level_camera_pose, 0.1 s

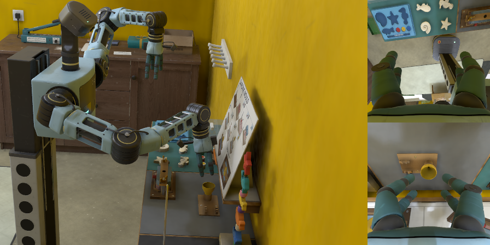R 138 871 1601, 21 98 0, -2 0 100, 50, tips 18 -33 131, 19 32 131, -19 33 131, -19 -33 131. L -85 640 1997, 0 100 0, -12 0 -99, 112, tips 19 66 131, 19 -66 131, -19 -66 131, -19 66 131. Base. Camera 1011, 3 40 92, 100 -6 0
R535718650521598500498500600050t500500500i500500500m500500500r500500500 L479660749500600500488500401112t500500500i500500500m500500500r500500500 B500500500

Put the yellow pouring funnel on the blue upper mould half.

R535720650521598500498500600050
